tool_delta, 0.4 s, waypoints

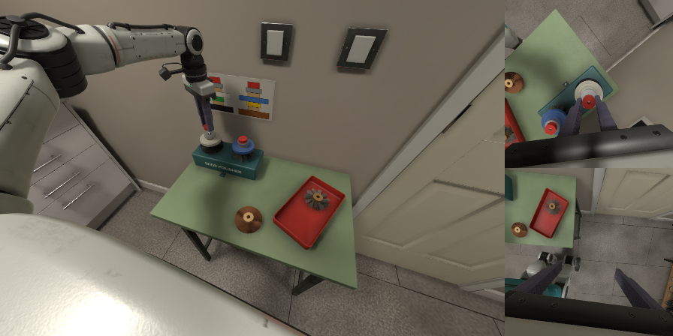R 383 172 34, 0 100 0, 93 0 -38, 128. L -169 361 548, 0 100 0, -64 0 77, 30. Base. Head 22 48. Camera 545, 0 74 67, 100 0 0

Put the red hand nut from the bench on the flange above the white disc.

L501500515500500500490 B500500500
